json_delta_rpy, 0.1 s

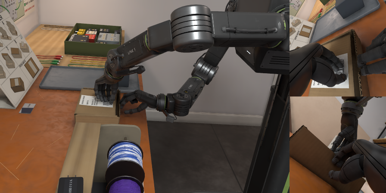R 504 2 42, 80 -4 -60, 60 -2 80, 15, tips 13 25 104, 20 53 105, 5 53 105, -9 33 56, -18 33 50. L 560 7 75, -1 4 -100, -49 87 4, 13, tips 13 -26 104, 18 -52 106, 3 -52 106, -10 -53 102, -23 -55 92. Base. Camera 531 1014 563, -8 -90 -42, -99 5 9

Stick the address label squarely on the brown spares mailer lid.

{"right": {"grip": 0.21}, "left": {"grip": 0.18}}
